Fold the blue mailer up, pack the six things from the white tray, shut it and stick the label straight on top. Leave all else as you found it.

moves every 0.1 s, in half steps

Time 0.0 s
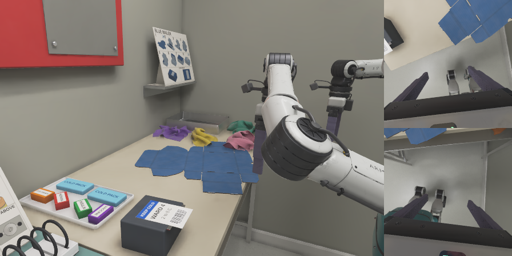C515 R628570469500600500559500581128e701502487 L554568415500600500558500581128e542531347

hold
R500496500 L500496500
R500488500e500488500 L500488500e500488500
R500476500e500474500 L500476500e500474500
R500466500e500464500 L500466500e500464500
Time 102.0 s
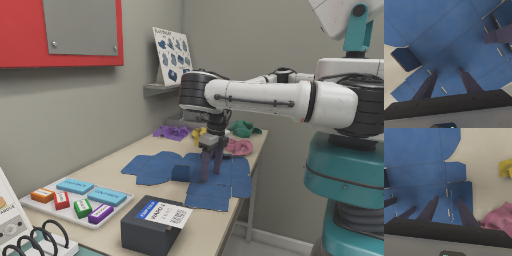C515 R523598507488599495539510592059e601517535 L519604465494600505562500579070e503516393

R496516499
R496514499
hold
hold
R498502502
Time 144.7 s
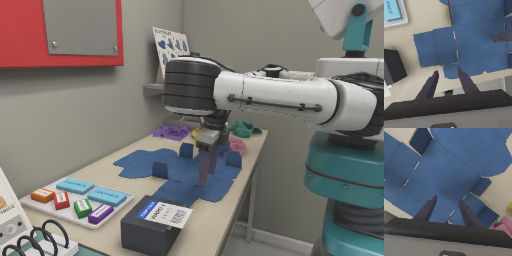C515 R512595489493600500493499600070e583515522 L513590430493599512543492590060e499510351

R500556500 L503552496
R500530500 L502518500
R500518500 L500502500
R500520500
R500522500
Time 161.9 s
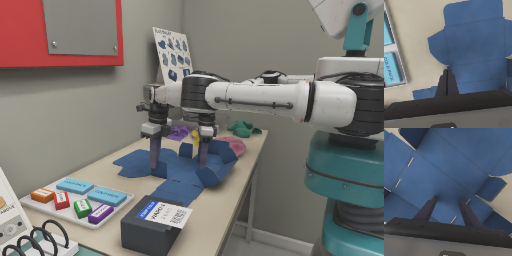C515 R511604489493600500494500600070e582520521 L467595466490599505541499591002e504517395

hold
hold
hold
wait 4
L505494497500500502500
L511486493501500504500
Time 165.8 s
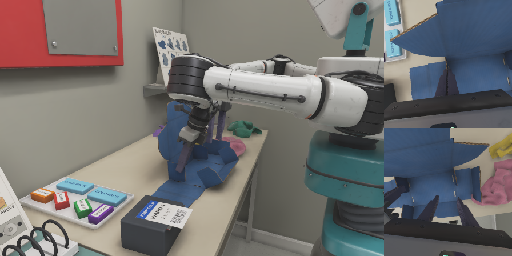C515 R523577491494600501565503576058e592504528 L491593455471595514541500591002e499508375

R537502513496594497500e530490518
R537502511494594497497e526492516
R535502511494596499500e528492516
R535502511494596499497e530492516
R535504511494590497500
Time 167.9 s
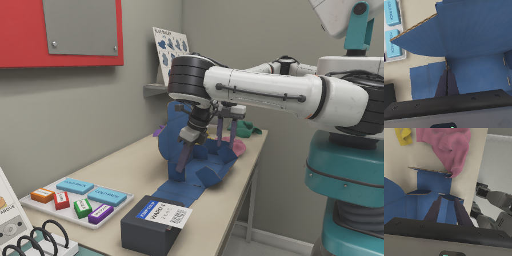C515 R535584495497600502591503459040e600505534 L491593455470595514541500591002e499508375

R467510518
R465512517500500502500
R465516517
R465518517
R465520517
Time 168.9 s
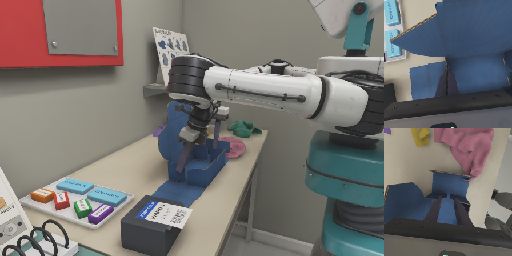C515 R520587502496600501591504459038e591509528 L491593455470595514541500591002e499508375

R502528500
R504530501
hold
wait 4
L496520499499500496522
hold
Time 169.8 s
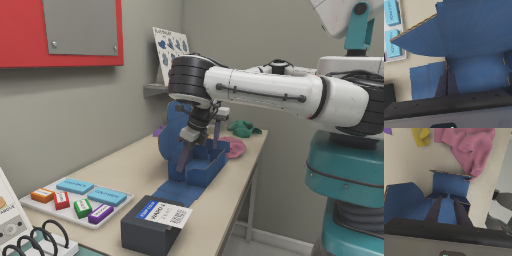C515 R520588502495600502591505459037e591509529 L491593455470594514541500591002e499508375

hold
hold
hold
L495508503498500498500
hold
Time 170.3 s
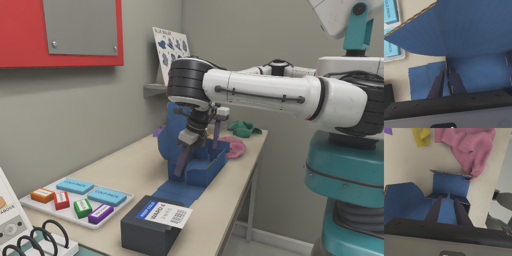C515 R519588503495600502591505459038e592509529 L491595454472595513541500591024e499509375

hold
L498482502
L498444502
L493430479497500495494
L482446439494500487500
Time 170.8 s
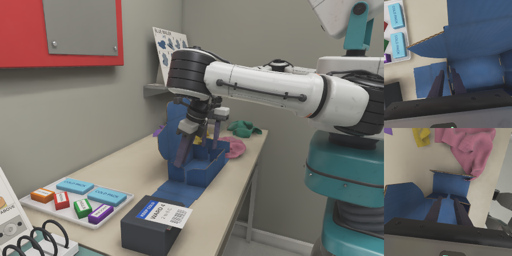C515 R519588503495600502591505459038e592509529 L490585453473595512541500591024e499504372

L471472405491500481486
L464492384489500476500
L462504378487498476476
L464514378487498476500
L471534401489500478500
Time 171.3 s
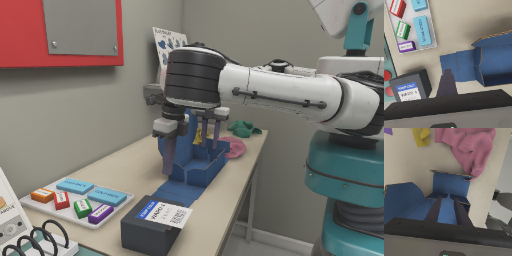C515 R519588503495600502591505459038e592509529 L482582421493600503541500591000e501506346

L480560437492500487500e507518467
Re494506497 L488580468495500493500
L493584489
L496566497
L498532502
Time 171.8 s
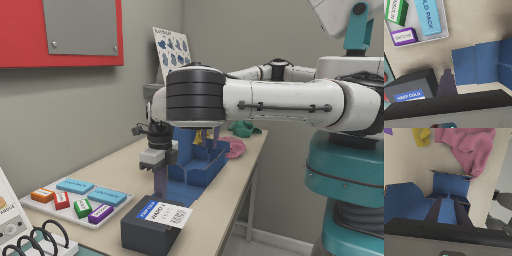C515 R519588503495600502591505459038e592508529 L480600412500600500541500591000e501512343

hold
hold
hold
hold
L500508502
L501516504500498500500
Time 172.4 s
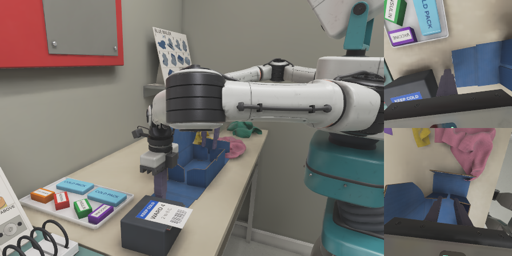C515 R519588503495600502591505459038e592508529 L480602412500600500541500591000e501513343

L501520504
L499518506
L501512508
L505504511
L504502513
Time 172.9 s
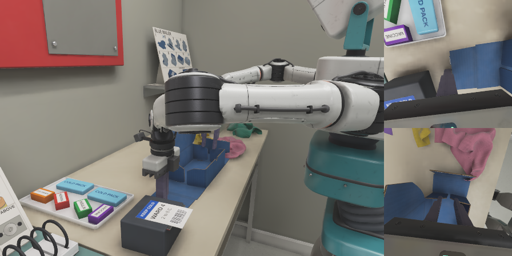C515 R519588503495600502591505459038e592508529 L481605414500600500540500592000e500514345

L503502510
L501500506
L499498506
L501492506
L501488506
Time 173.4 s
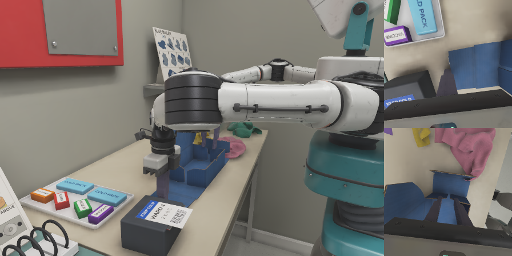C515 R519588503495600502591505459038e592508529 L481603414500600500540501592000e500514346

L501480508
L503474510
L504466515
L507460521
L512458530
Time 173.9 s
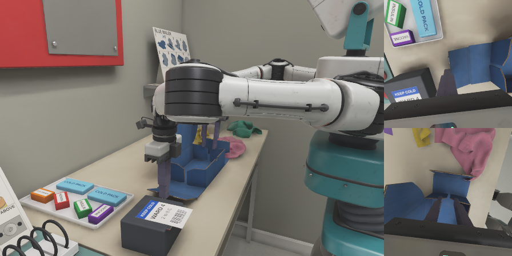C515 R519588503495600502591505459038e592508529 L482595417500600499540501592000e500511346

L515460536
L516468543505500497500
L516478543509500495500
L515498538513500494500
L511518534517500492500
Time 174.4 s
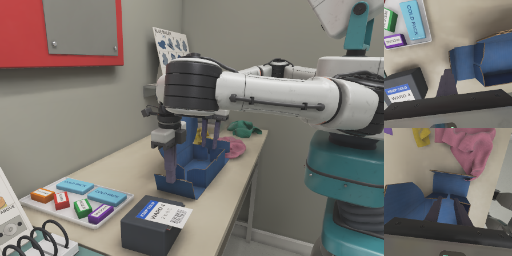C515 R519588503495600502591505459038e592508529 L486589426503600506540493591000e499509350

L509532525519500493500
L506534517517500492500
L504514515513500494500
L505488519511500495500
L510470530509500495500
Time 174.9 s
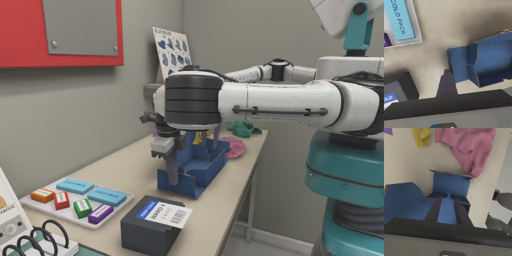C515 R519588502495600502591505459038e592508529 L488591431508598519540479589000e500513346

L513462536509500495514
L515464540508500497510e498486514
L515470538508500497500e498488514
L509484525e499494508
Le500498502
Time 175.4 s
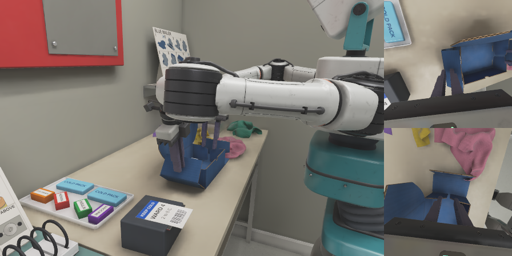C515 R520588502495600502591505459038e591508528 L492583438511596525539473588010e500510349

hold
hold
hold
L507498521506500497515
L515494540511500495526
L519500549
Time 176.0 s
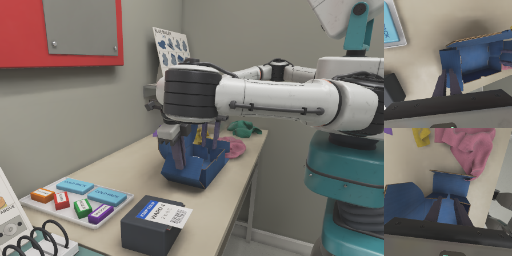C515 R519588502495600502591505459038e592508529 L493582442512595529538468587010e499511350

L519506551498500502540
L517514551499500508540
L516522545500500514500
L513528534496498512500e498494540
L511530526491498507494e500494546
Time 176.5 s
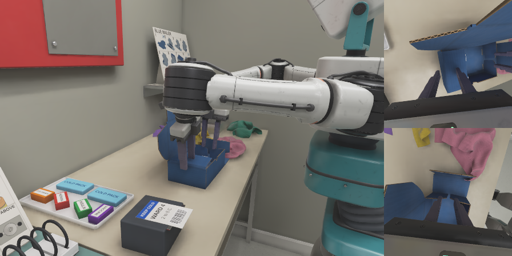C515 R519588502495600502591505459038e592508529 L498586454505596528540473587051e498510362

L504532515487500506500e502496547
L500532502483500508487
L496530497486498514500
L498534498491498521490
L497532495493498523500
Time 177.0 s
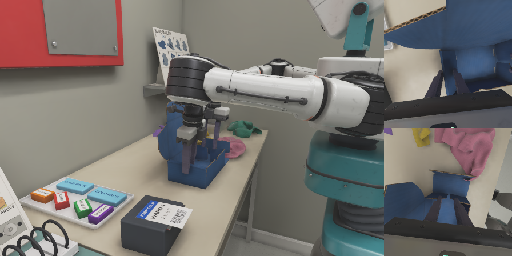C515 R520588502495600502591505459038e591508529 L498592455494599516541488590033e499508372

L499530496494498525490
L495524493494496527500
L497522495494496525490
L495518491496496526500
L497518492500494528491
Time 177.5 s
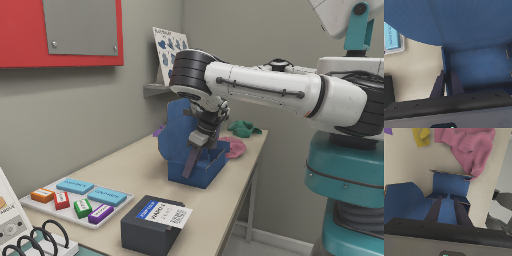C515 R520588502495600502591505459038e591508529 L497596452466594510539504592017e500506379

L497522494502496527500
L499522496505498523500
L501522496502496514500
L501520496497496506495
L503520496
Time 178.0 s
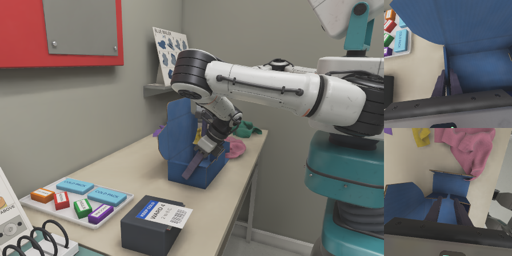C515 R520588502495600502591505459038e591508529 L497597452451586515537506593012e500506382

hold
hold
hold
hold
hold
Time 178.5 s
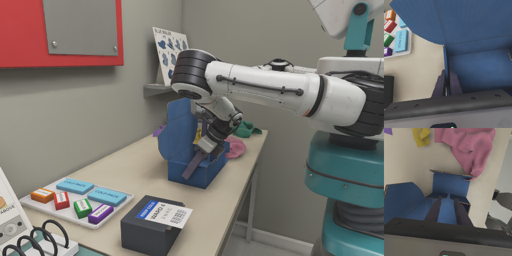C515 R520588502495600502591505459038e591508529 L497597452451586514537506593012e500506382

hold
R504496501
R502466498498494498497
R490456484501462506500
R480468471504430513500
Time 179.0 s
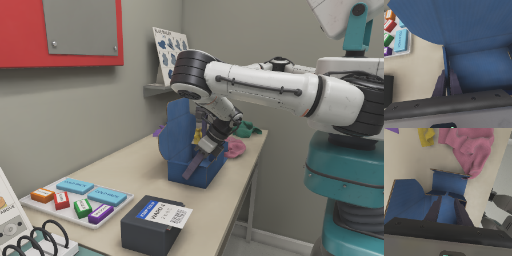C515 R520583502495600501593505464040e592506529 L497597452451586514537506593011e501506382

R475486464506414515497 L501518496
R471492464506408515500
R473496462506406515497
R473496460506406517500e502506502
R473496460504408517497e498506500
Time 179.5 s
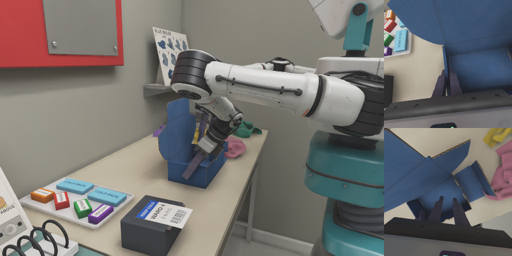C515 R513579490480598495582520554029e592507529 L497597452451586514537506593011e501506382

R475496460504408515500
R475496458506406517497
R472496456506410517500
R452502437504430513497
R431510418503454508500
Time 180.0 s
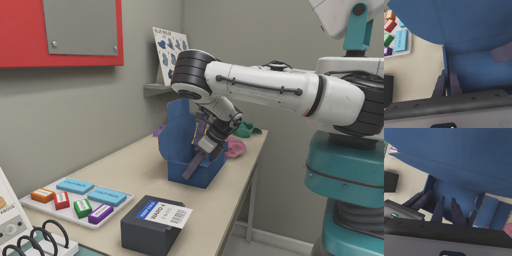C515 R504577476476595480513523596020e587511525 L497597452451586514537506593011e501506382

R416514408501476504497
R416518410
R442528439500500502497
R473538474
R490526497500502502497
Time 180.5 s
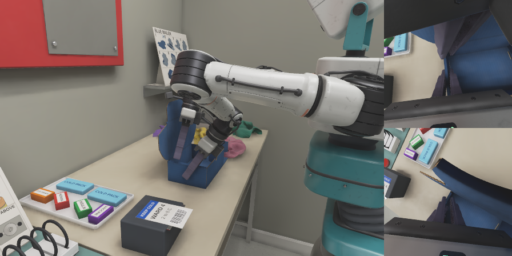C515 R488584457476595478502523597014e571516506 L497597452451586514537506593011e501506382

R496510501
R498504502502502500497
hold
R500502502500500500497
hold
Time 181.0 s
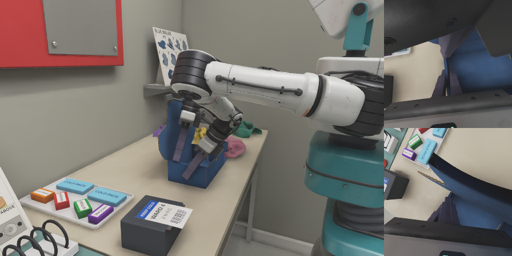C515 R488585457476595479502522597000e571517506 L497597452451586514537506593011e501506382

R498502502
hold
hold
R500508500 L501518496
R500514500 L501520496496500499500
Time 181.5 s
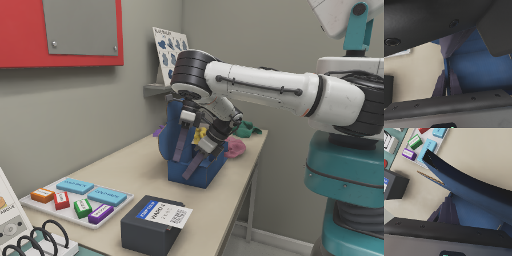C515 R488585457475595479502523597000e571517506 L497597452451586514537506593011e501506382

R500518502 L501522496
R500522502 L501524496
R500526502 L501524496
R500530502 L501524496
R500532502
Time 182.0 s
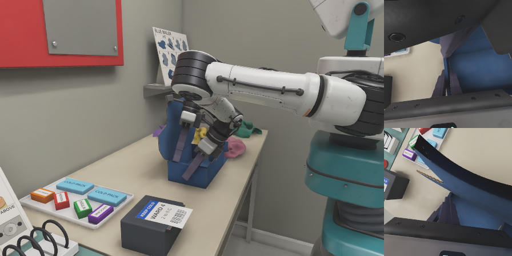C515 R488585457474594478502523597000e571517506 L497598452451586515537505593011e500506382

R500536502 L501524496494498499504
hold
R498532500 L500518498
L496510501496498499497
hold
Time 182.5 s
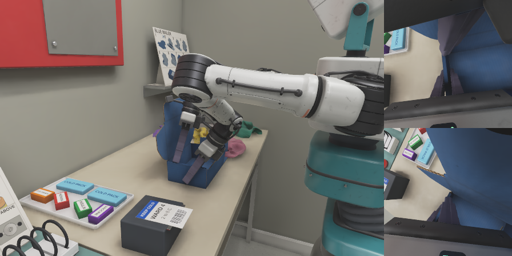C515 R487586457475594478502524597000e571518506 L498601452451586513537507593016e501508383

hold
L496500501498500500514
L496500501
L497500504
L498502502498498500492
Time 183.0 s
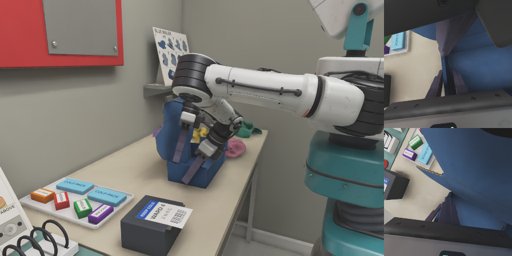C515 R487586457475594477502524597000e571518506 L498600452451586513537507593030e501508383

hold
R499532504
L498502502500500500493
L497502504
R500532502 L499502506
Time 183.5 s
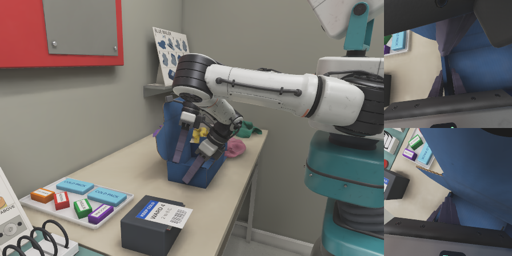C515 R487586457475594477502524597000e571518506 L498600452451586512537507593023e501508384

hold
hold
hold
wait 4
R499518504503498496500
R497502504
